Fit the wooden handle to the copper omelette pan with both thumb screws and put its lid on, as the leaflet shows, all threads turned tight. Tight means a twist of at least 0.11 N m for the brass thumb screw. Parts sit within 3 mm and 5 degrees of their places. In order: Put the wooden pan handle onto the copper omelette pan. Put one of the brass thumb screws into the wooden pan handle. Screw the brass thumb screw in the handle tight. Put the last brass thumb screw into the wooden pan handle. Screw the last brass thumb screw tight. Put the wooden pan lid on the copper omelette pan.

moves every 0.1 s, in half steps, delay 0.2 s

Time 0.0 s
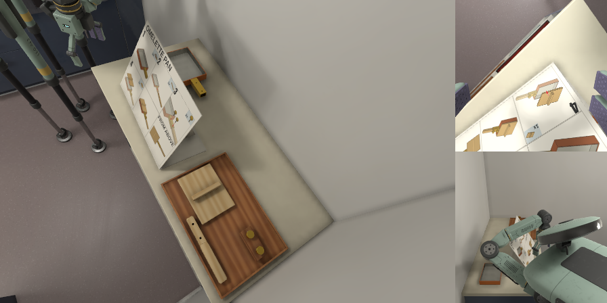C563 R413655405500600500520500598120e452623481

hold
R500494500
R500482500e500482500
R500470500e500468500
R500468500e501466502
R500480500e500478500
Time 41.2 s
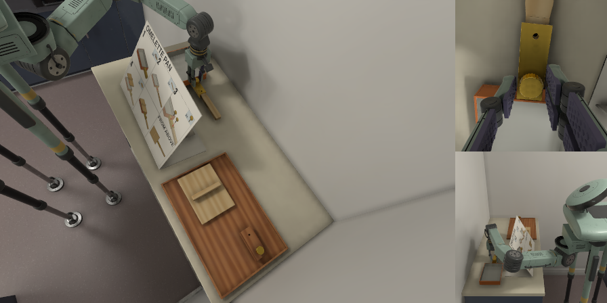C563 R501694425499600500443500418032e423633470

R500500500500382500500
R500500500500384500500e496480494
R500500500500382500500e499502502
R500500500500384500500
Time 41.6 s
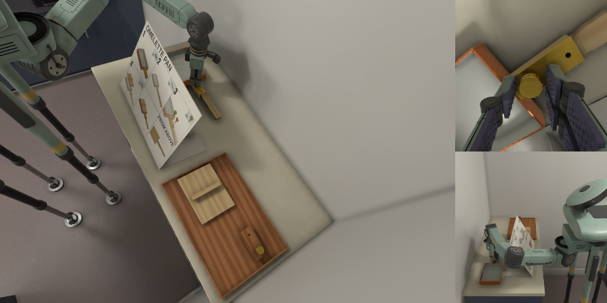C563 R501694425499600500513500401032e422628468

R500500500500384500500e499504502
R500500500500382500500e499506502
R500500500500386500500
R500500500500400500500e498494499
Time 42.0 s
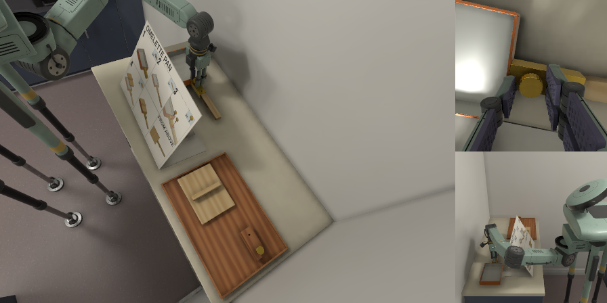C563 R501694425500600500583500444032e422629469

R500498500500416500500e500512504
R500500500500450500500
R502500501500480500500
R500500500
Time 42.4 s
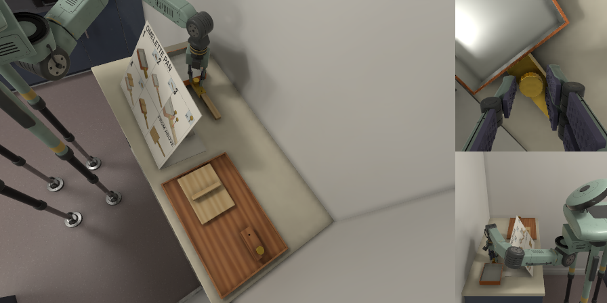C563 R501694425500600500600500498032e422630469

hold
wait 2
R500500500500500500488
hold
hold
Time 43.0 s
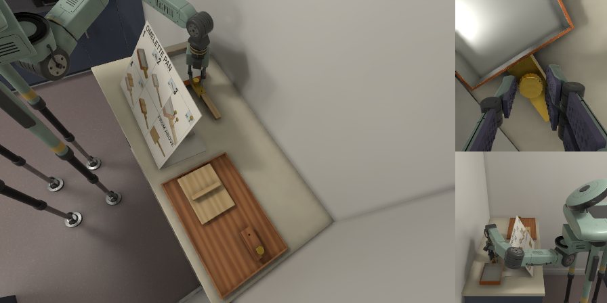C563 R501694425500600500600500500032e422630469

hold
hold
hold
R500500500500518500495
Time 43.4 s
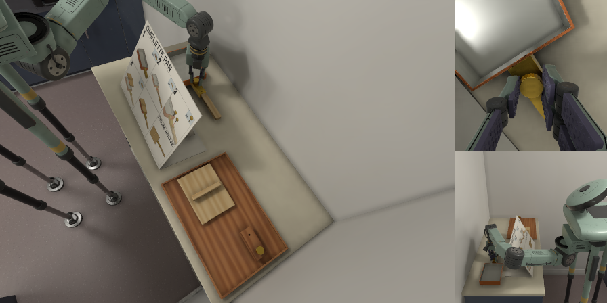C563 R501694425500600500600500500024e422630469

R500500500500550500500
R500500500500582500500
R500500500500604500500
R500500500500616500500
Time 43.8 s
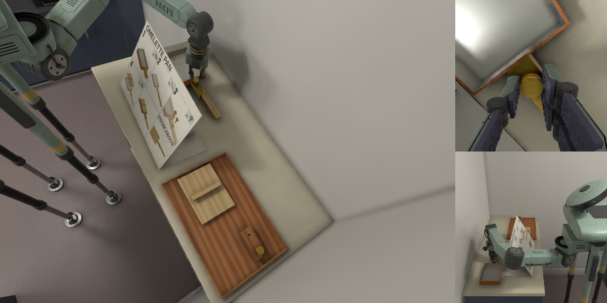C563 R501694425500600500595500469023e422632470

R500500500500616500500
R500500500500616500500e506530505
R500500500500618500500
R500500500500618500500
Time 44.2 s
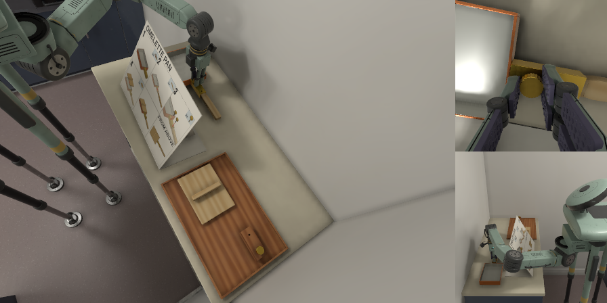C563 R501694425499600500551500414023e423637471

R500500500500618500500
R500500500500616500500
R500500500500616500500
R500500500500618500500
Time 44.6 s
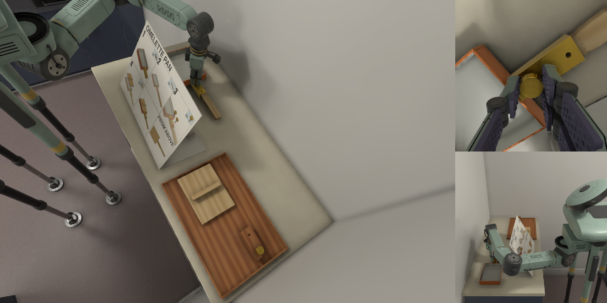C563 R501694425500600500471500404023e424641471

R500500500500618500500
R500500500500616500500
R500500500500616500500
R500500500500618500500
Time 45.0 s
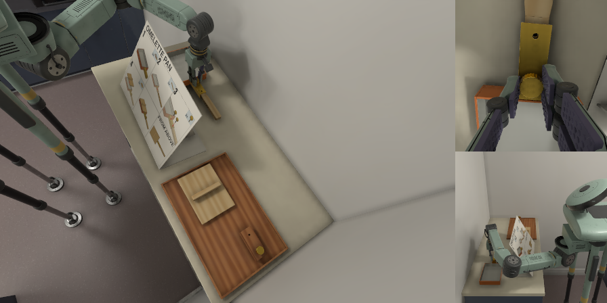C563 R501694425500600500410500457023e425645472

R500500500500618500500e501522503
R500500500500616500500
R500500500500618500500e497496501
R500500500500616500500e493480501
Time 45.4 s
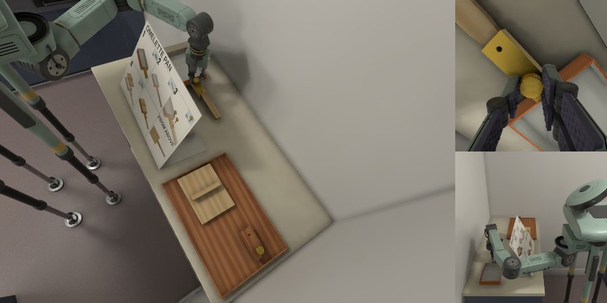C563 R501694425500600500408500539023e425648472

R500500500500616500500
R500500500500612500500
R500500500500598500500
R500500500500572500500
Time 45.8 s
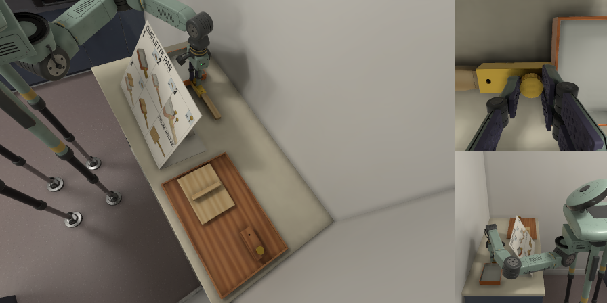C563 R501694425500600500466500594023e425647472

R500500500500536500500
hold
hold
R500500500500500500510
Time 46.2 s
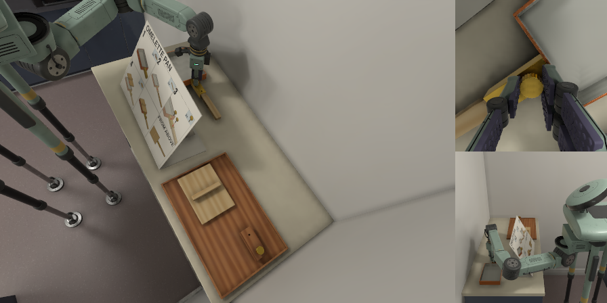C563 R501694425500600500507500600023e425648472

R500500500500500500509
hold
hold
R500500500500494500500
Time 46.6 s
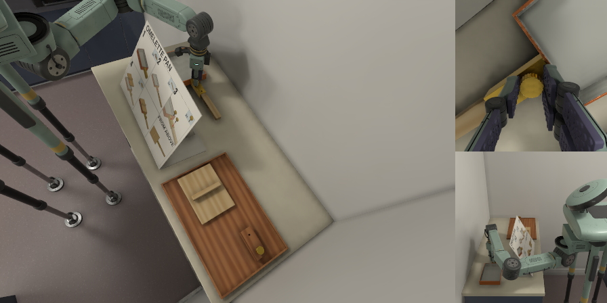C563 R501694425500600500507500600032e425648472

R500500500500466500500
R500500500500434500500
R500500500500406500500
R500500500500390500500
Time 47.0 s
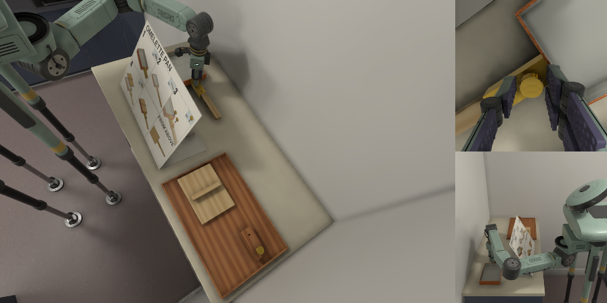C563 R501694425500600500492500600032e425647472

R500500500500386500500
R500500500500384500500
R500500500500382500500
R500500500500384500500
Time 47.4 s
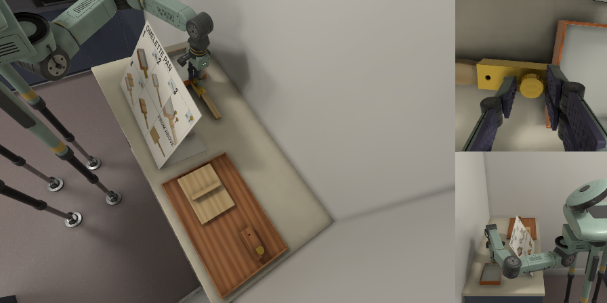C563 R501694425500600500424500565032e424643471

R500500500500384500500e498490499
R500500500500382500500
R500500500500382500500
R500500500500386500500
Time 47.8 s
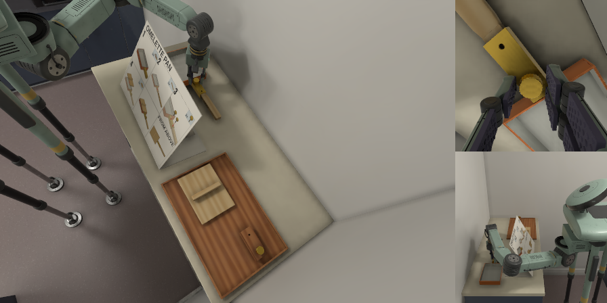C563 R501694425500600500403500477032e424640471

R500500500500384500500
R502500501500384500500
R500500500500382500500
R500498500500382500500
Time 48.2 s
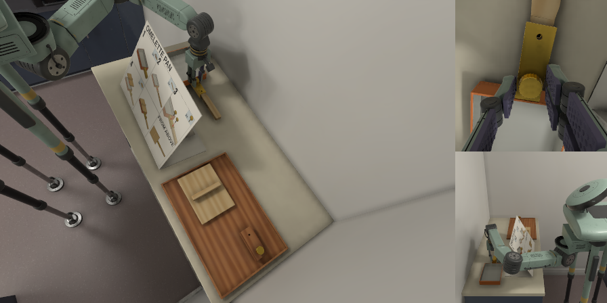C563 R501694425499600500442500419032e423636470

R500500500500384500500
R500498500500386500500
R500500500500386500500
R500500500500384500500e496492498
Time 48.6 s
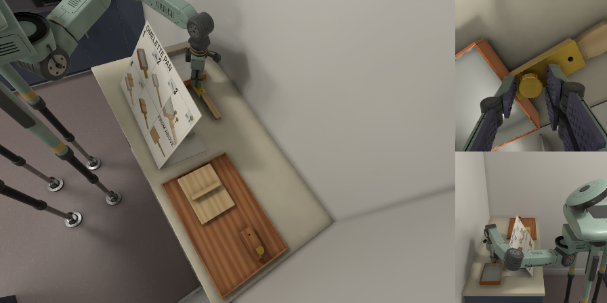C563 R501694425499600500532500405032e422630469

R500500500500382500500e498506504
R500500500500384500500
R500500500500394500500e498494499
R500500500500412500500e501510503
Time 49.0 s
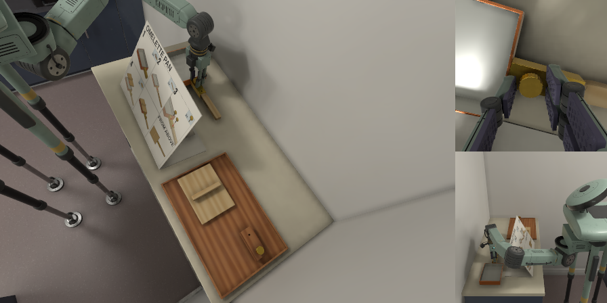C563 R501694425500600499587500450032e422629469

R500500500500448500500
R499500502500480500500
hold
R500500500
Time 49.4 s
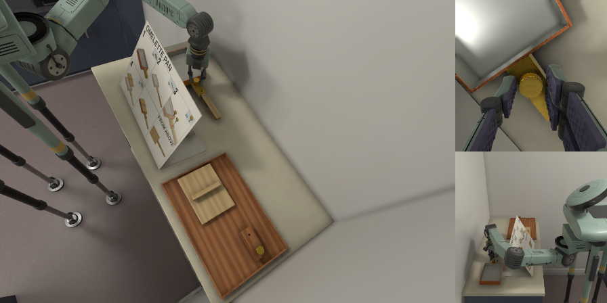C563 R501694425500600500600500499032e422629469

R500500500500500500488
hold
R500500500
hold
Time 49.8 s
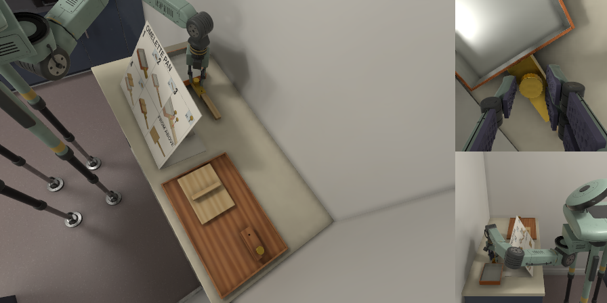C563 R501694425500600499600500500029e422629469

hold
hold
R500500500500506500495
R500500500500534500500
R500500500500568500500
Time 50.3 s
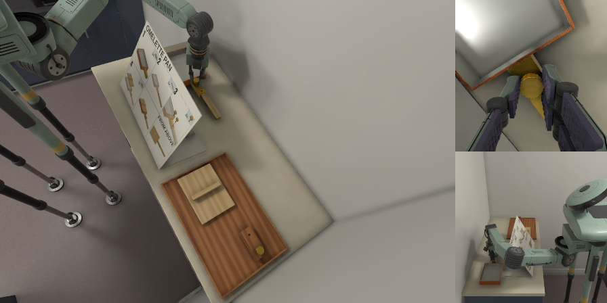C563 R501694425500600499600500500023e422629469

R500500500500594500500
R500500500500610500500
R500500500500614500500e506532507
R500500500500616500500
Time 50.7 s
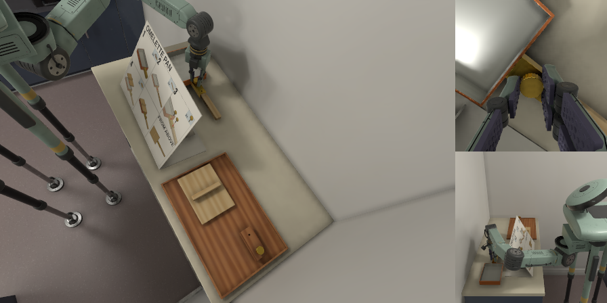C563 R501694425500600500587500450023e422633470

R500500500500616500500
R500500500500616500500
R500500500500616500500
R500500500500618500500
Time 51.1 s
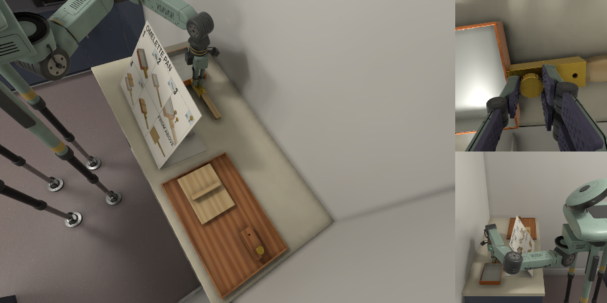C563 R501694425499600500522500402023e423639471

R500500500500616500500
R500500500500618500500
R500500500500616500500
R500500500500618500500
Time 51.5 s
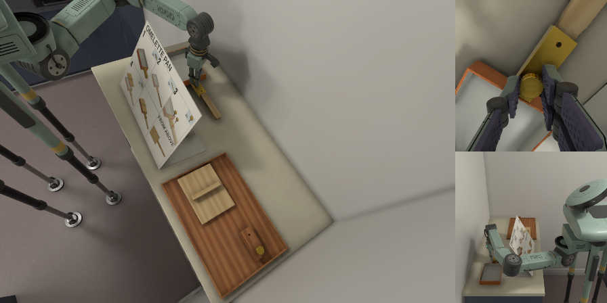C563 R501694425500600500443500418023e424642471

R500500500500616500500e504522502
R500500500500618500500
R500500500500616500500
R500500500500620500500
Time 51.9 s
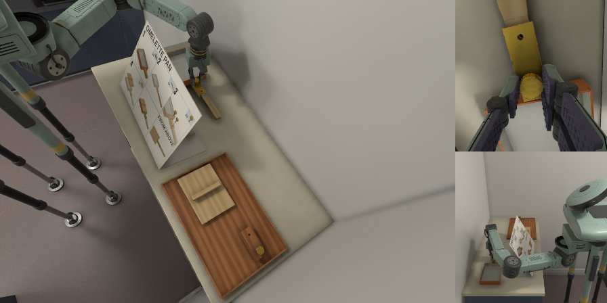C563 R501694425500600501401500487023e425646472

R500500500500616500500
R500500500500618500500e498488499
R500500500500618500500
R500500500500616500500
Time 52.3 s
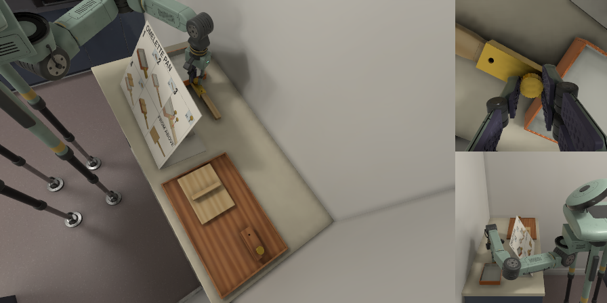C563 R501694425500600500431500573023e425647472

R500500500500606500500
R500500500500586500500
R500500500500554500500
R500500500500520500500
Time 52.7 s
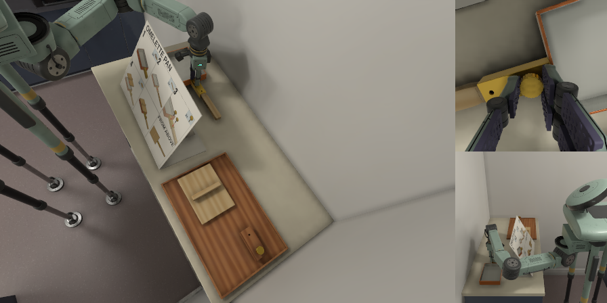C563 R501694425500600500492500600023e425648472

hold
hold
R500500500500500500510
R500500500500500500509
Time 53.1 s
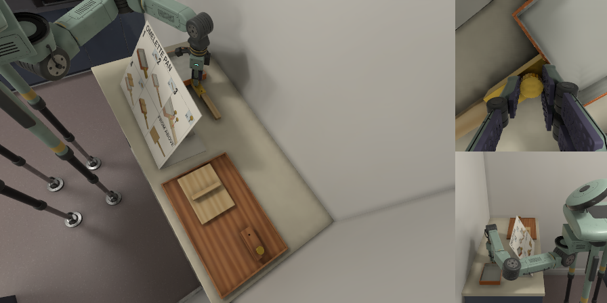C563 R501694425500600500507500600023e425648472

hold
hold
R500500500500494500500
R500500500500466500500
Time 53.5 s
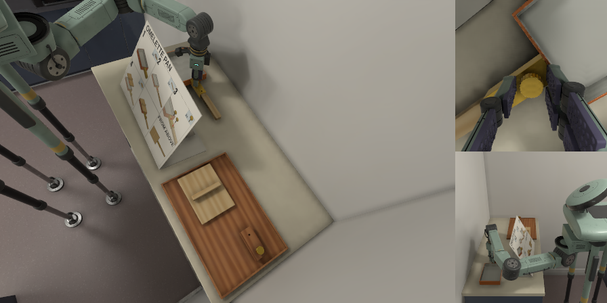C563 R501694425500600500507500600032e425648472

R500500500500434500500
R499500502500406500500
R500500500500392500500
R500498500500386500500
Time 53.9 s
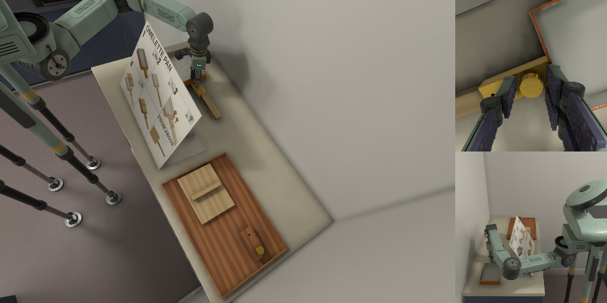C563 R501694425500600500466500594032e425647472

R500498500500382500500
R500500500500380500500
R500500500500384500500
R500500500500384500500
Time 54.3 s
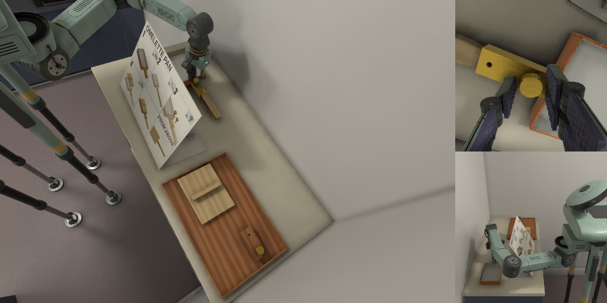C563 R501694425500600501408500539032e424643471

R500500500500384500500
R500500500500384500500
R500500500500384500500
R500500500501382498500
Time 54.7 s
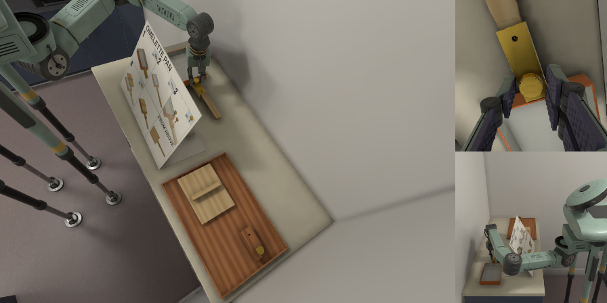C563 R501694425499600500409499459032e424639471

R500500500501384498500
R500498500500384500500
R500498500498382499500
R500500500500382500500
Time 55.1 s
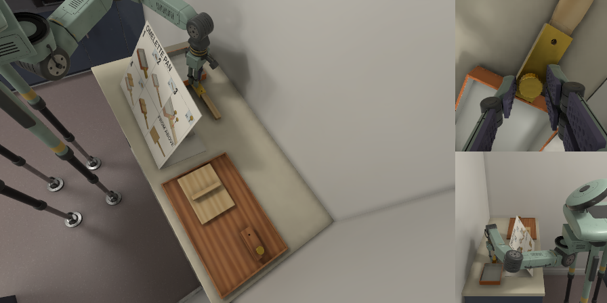C563 R501694425499600500479500402032e423634470

R500500500500382500500
R500500500500384500500
R500500500500382500500e498494499
R500500500500382500500e498508504
